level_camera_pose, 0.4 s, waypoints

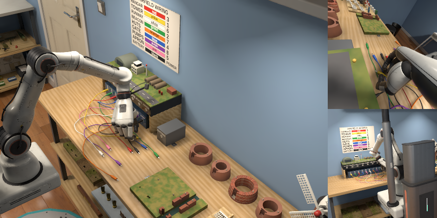R -137 1165 1386, 22 97 3, -14 7 -99, 10, tips 25 44 154, 25 88 157, 9 62 106, -14 57 94, -30 56 85. Base. Camera 1181, 0 59 81, 100 0 0
R466791597522597503486507401010t500500500i500500500m500500500r500500500l500500500 B500500500

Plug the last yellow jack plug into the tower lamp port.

R466795596522597503486507401000t499505500i500491500r500499499
